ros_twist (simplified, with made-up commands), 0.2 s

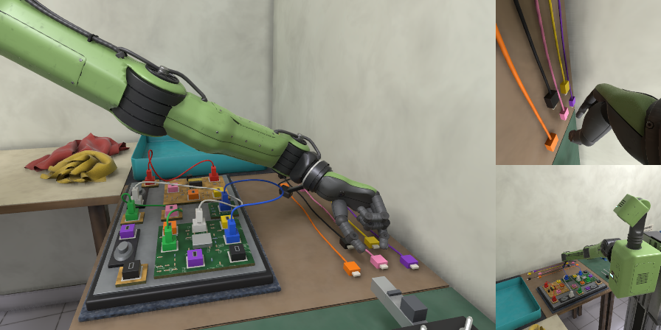R 136 -821 43, -77 -27 -58, 32 -95 0, 16, tips 15 25 125, 15 68 126, 6 43 74, -10 40 66. Base. Camera -386 -673 359, 94 12 -32, 12 -99 -1

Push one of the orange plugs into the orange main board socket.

twist: {linear: {x: -0.021, y: 0.068, z: -0.047}, angular: {x: -0.08, y: 0.08, z: -0.01}}
gripper: {position: 0.016}
thumb: {thumb_x: 0.000, thumb_y: 0.000, thumb_z: 0.000}
index: {index_x: 0.000, index_y: 0.000, index_z: 0.000}
middle: {middle_x: 0.000, middle_y: 0.000, middle_z: 0.000}
ring: {ring_x: 0.000, ring_y: 0.000, ring_z: 0.000}
cmd_vel: {linear: {x: 0.000, y: 0.000}, angular: {z: 0.00}}
